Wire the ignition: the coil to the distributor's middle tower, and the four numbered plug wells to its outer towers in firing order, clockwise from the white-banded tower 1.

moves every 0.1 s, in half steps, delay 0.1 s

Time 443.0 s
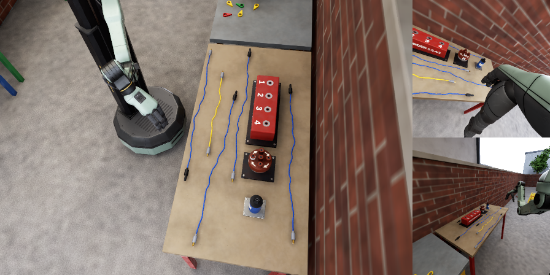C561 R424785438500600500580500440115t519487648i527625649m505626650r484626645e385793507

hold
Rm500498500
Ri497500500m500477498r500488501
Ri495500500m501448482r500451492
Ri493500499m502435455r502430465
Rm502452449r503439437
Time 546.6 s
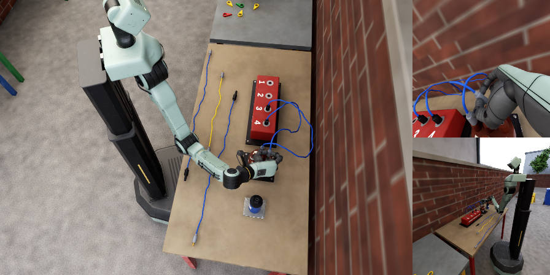C561 R552828410527551581595497470004t526539629i525569631m508555575r486552567e456836431

Ri502486493
hold
hold
hold
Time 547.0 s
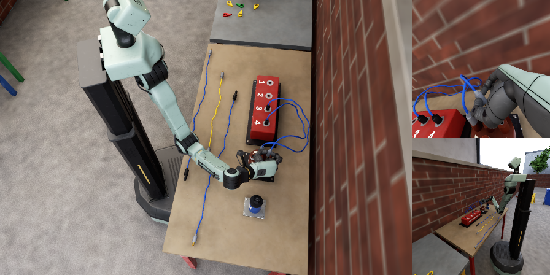C561 R552828410527551581595497470004t528539629i524569631m508555575r486552567e456836431

hold
Rt500517492i503486492
hold
hold
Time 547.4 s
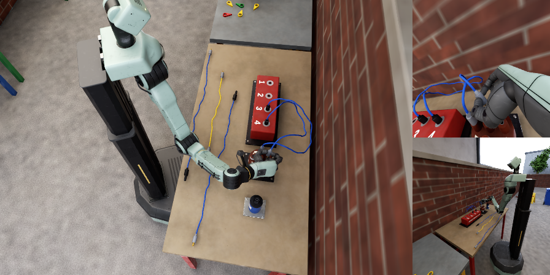C561 R552828410527551581595497470004t528539629i524569631m508555575r486552567e456836431

hold
hold
hold
hold
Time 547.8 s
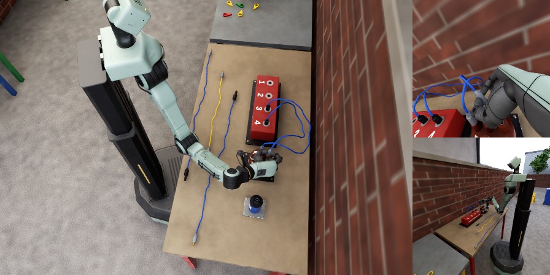C561 R552828410527551581595497470004t528539629i524570631m508555575r486552567e456836431

R500504498506502501500t499516492
R501508496512504502500
R501512496514504502500
R499512496514502502500
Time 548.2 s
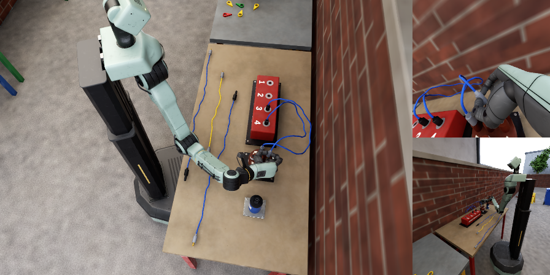C561 R553829410528547584595500468004t527539629i524570631m508555575r486552567e456836431

R500510498510502502500
R500510500
R500510500
R500508500
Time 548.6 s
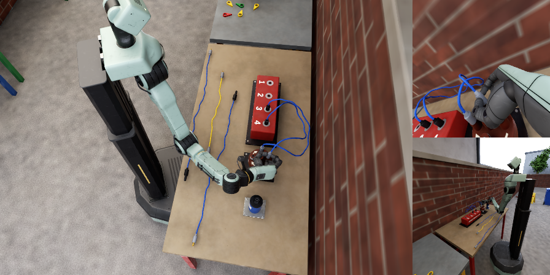C561 R553831409529542586594503467004t527539629i524570631m508555575r486552567e455836431

hold
hold
Rt499516492i503485492
hold
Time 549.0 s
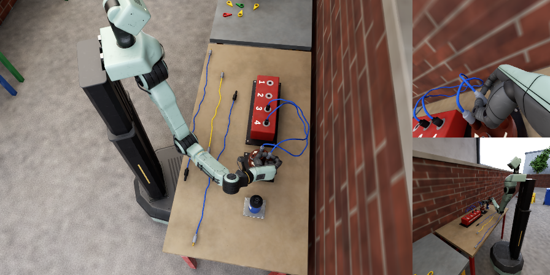C561 R553832409529542586594503467004t527539629i524570631m508555575r486552567e455836432

R500502500
R498508500t499518490i502483490
R496516501t500521488i503480488m500499500
R496522501t500524486i503477485
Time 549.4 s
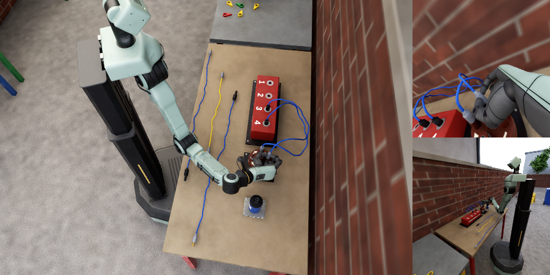C561 R552832409529542586594503467004t527539629i528570631m508555575r486552567e455837432

R498528500t500527484i502475483
R500526502t502530481i505473480
R499526504t502533478i507471478
R499526504t500532479i507470478
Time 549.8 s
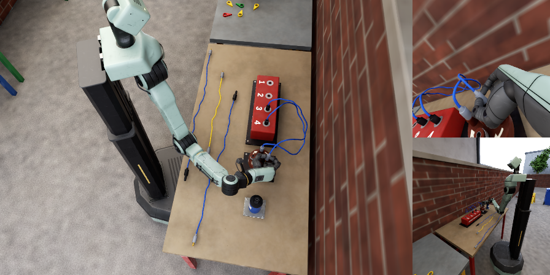C561 R552835409529542586594502467003t527540628i524569630m508554575r486552567e454837432

Ri507470478
hold
hold
R501524506
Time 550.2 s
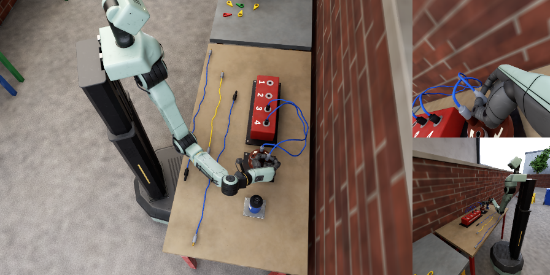C561 R551835409529542586594502467002t528540628i525570630m508554575r486552567e454837432

hold
hold
R505510505
R509498505
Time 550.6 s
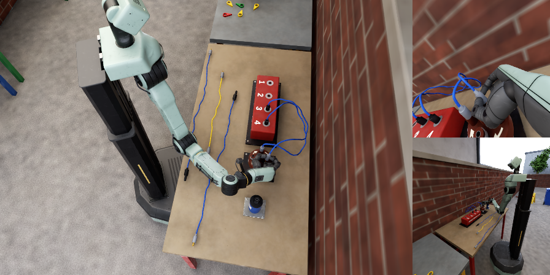C561 R552835409529542586594502467002t528540628i525570630m508554575r486552567e454837432

R509496505
hold
hold
hold
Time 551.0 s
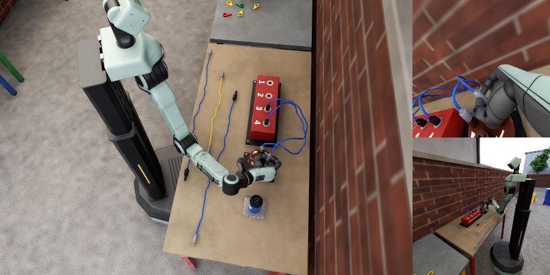C561 R552834409529542586594503467002t526540629i524570631m508554575r486552567e455837432

hold
hold
hold
hold
R503492504
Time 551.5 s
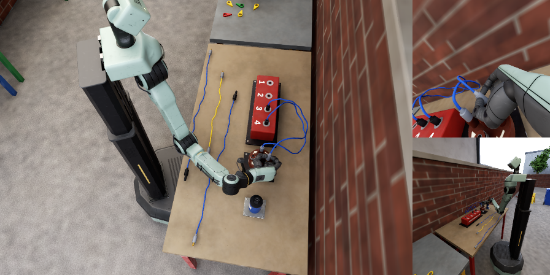C561 R552834409529542586594503467002t526540629i524570631m508554575r486552567e455837432

R503484504
R501478504t502530480i507471478
R500478502502500498500t502527483i506474482m500501498r500501499
R500486500511500494500t501523486i505477485m500501497r500501498
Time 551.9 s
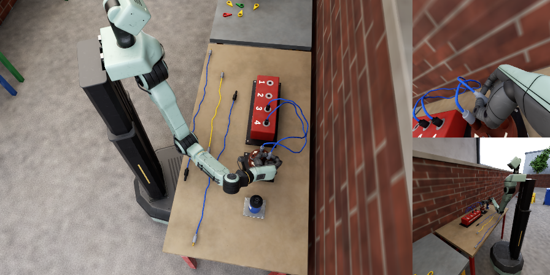C561 R553831409529542586594503467002t525540629i524570631m508554575r486552567e455836432

R500494502521498489500t500519489i504480488
R500498502524498486500i504481489m500500499
R501498504524498486500t501522487i504478486m500500501r500500501
R501498504525500488500t502525485i505476484m500500502
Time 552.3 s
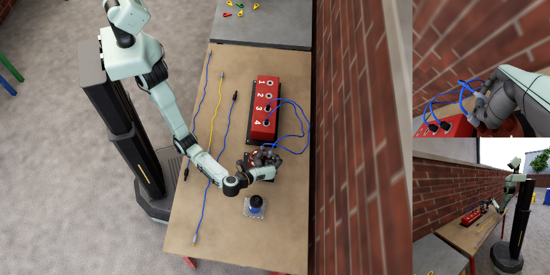C561 R553829410530529591595501468003t525540629i525570631m508555573r486552565e454837432

R501498504525500488500t503528482i506473480
R500500502515500492500t503531480i506471478m500499502
Rt504532478i507470476r500499501
R500500500i507470477
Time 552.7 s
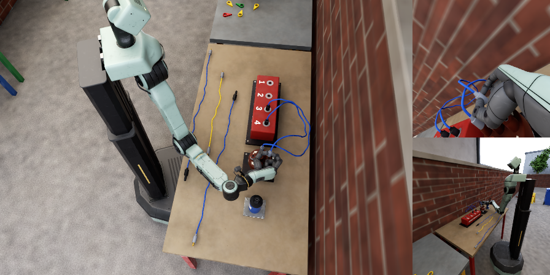C561 R553828411531512594595498469003t525540629i524570631m508555575r486553566e454837433

hold
hold
hold
hold
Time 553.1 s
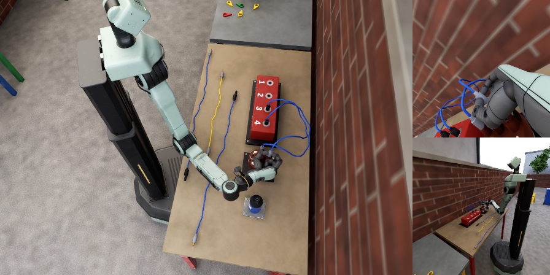C561 R553828411532512594595498468002t526540629i524570631m508554576r486552567e454837432

hold
hold
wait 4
R500504500506500499500
R500508498510500497500
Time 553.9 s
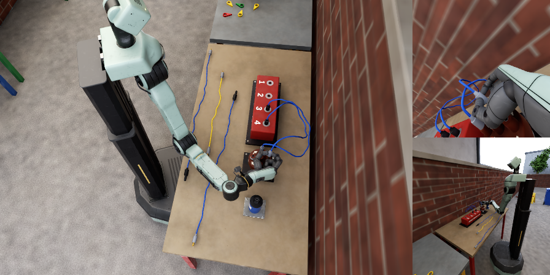C561 R553828411532512594595498468002t526540629i524570631m508554576r486552567e454837433

R498510498509500495500
R498510498509500495500
R500512498
R500512500
